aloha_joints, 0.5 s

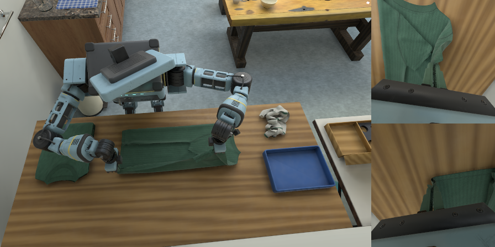R joints 105 29 -75 110 74 -99 -13, 481 -98 77, 12 1 -99, -99 0 -12, 5. L joints 138 72 -97 107 98 -99 -55, 459 411 177, -1 0 -100, 100 -1 -1, 4. Torso joints 370. Base. Camera 858 216 1172, -49 5 -87, 9 100 1
[2.401, 1.263, -1.690, 1.872, 1.714, -1.721, -0.964, 0.04, 1.828, 0.512, -1.314, 1.923, 1.285, -1.733, -0.229, 0.04, 0.370, 0.000, 0.000, 0.000]

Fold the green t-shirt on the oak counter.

[2.375, 1.435, -1.664, 2.106, 1.706, -1.725, -0.898, 0.00, 1.809, 0.535, -1.335, 2.038, 1.219, -1.734, -0.146, 0.00, 0.370, 0.000, 0.000, 0.000]
